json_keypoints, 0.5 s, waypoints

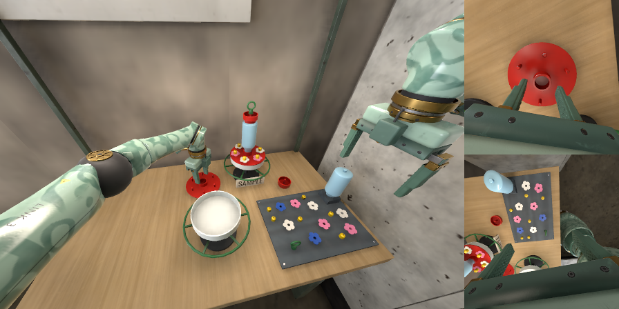R 398 -292 318, 1 -1 -100, -95 -32 0, 110. L 633 132 52, -1 0 -100, 90 -43 -1, 54. Base. Head 0 38. Camera 159 0 541, 79 0 -61, 0 -100 0
{"right": {"points": [397.1, -291.2, 437.7, 459.4, -271.7, 317.8, 336.1, -312.9, 317.5]}, "left": {"points": [633.8, 131.7, 172.3, 666.5, 116.4, 52.0, 600.0, 147.8, 52.5]}, "base": [0.0, 0.0, 0.000], "head": [0.000, 0.661]}

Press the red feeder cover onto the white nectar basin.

{"right": {"points": [396.3, -291.5, 437.6, 459.1, -272.0, 318.1, 335.8, -313.0, 317.2]}, "left": {"points": [633.9, 131.7, 149.0, 666.9, 115.5, 29.0, 600.3, 146.8, 29.0]}, "base": [0.2, 0.1, 0.000], "head": [-0.003, 0.661]}
